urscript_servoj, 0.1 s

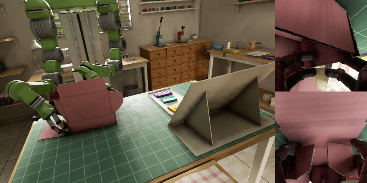R joints 10 0 28 81 163 140 -48, 494 -122 23, 4 57 -82, -100 6 0, 110, tips 14 -59 148, 18 67 145, -18 80 144, -18 -71 146. L joints -35 -23 45 89 102 110 114, 499 114 63, 59 41 -70, -56 83 1, 19, tips 18 18 129, 18 -17 128, -18 -16 128, -18 15 128. Torso joints 737. Base. Camera 1206 88 453, -89 19 -41, 25 96 -9
servoj([0.1659, -0.0058, 0.4925, 1.4203, 2.8450, 2.4458, -0.8294]) # right
rq_move(32) # right
set_thumb([0.014, -0.059, 0.148]) # right
set_index([0.018, 0.067, 0.145]) # right
set_middle([-0.018, 0.080, 0.144]) # right
set_ring([-0.018, -0.071, 0.146]) # right
servoj([-0.6041, -0.4060, 0.7801, 1.5571, 1.7875, 1.9193, 1.9964]) # left
rq_move(217) # left
set_thumb([0.018, 0.018, 0.129]) # left
set_index([0.018, -0.017, 0.128]) # left
set_middle([-0.018, -0.016, 0.128]) # left
set_ring([-0.018, 0.015, 0.128]) # left
set_torso([0.737])
set_base([0.000, 0.000, 0.0000])

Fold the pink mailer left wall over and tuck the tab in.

servoj([0.1654, -0.0103, 0.4835, 1.4200, 2.8547, 2.4296, -0.8302]) # right
rq_move(62) # right
set_thumb([0.021, -0.059, 0.147]) # right
set_index([0.018, 0.058, 0.147]) # right
set_middle([-0.018, 0.075, 0.146]) # right
set_ring([-0.018, -0.065, 0.148]) # right
servoj([-0.6049, -0.3990, 0.7806, 1.5487, 1.7807, 1.9262, 1.9976]) # left
rq_move(246) # left
set_thumb([0.019, 0.010, 0.123]) # left
set_index([0.018, -0.014, 0.129]) # left
